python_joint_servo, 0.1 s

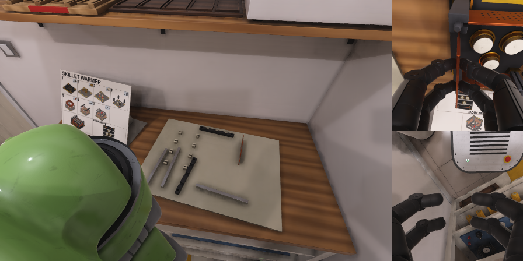R joints -5 -42 -6 135 147 105 62, 172 -190 768, 1 0 -100, 0 100 0, 34, tips 19 -25 130, 18 25 131, -18 25 131, -18 -25 130. L joints 98 -16 65 73 148 142 -22, 112 630 988, 34 21 -92, -53 85 0, 0, tips 19 7 146, 18 -7 146, -18 -7 145, -18 7 146. Torso joints 749. Base. Head 39 46. Camera 92 52 1597, 54 44 -72, 63 -77 0
right.servo_j([-0.084, -0.727, -0.109, 2.358, 2.560, 1.836, 1.074])
right.gripper.move(0.034)
right.move_thumb(0.019, -0.025, 0.130)
right.move_index(0.018, 0.025, 0.131)
right.move_middle(-0.018, 0.025, 0.131)
right.move_ring(-0.018, -0.025, 0.130)
left.servo_j([1.713, -0.279, 1.132, 1.269, 2.575, 2.484, -0.377])
left.gripper.move(0.000)
left.move_thumb(0.019, 0.007, 0.146)
left.move_index(0.018, -0.007, 0.146)
left.move_middle(-0.018, -0.007, 0.145)
left.move_ring(-0.018, 0.007, 0.146)
torso.move(0.749)
base.move(0.000, 0.000, 0.000)
head.move(0.684, 0.800)

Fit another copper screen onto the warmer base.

right.servo_j([-0.082, -0.727, -0.109, 2.358, 2.560, 1.835, 1.073])
left.servo_j([1.712, -0.278, 1.115, 1.275, 2.589, 2.466, -0.367])
left.move_thumb(0.019, -0.003, 0.142)
left.move_index(0.018, 0.008, 0.139)
left.move_middle(-0.018, 0.008, 0.138)
left.move_ring(-0.018, -0.009, 0.138)
head.move(0.682, 0.800)
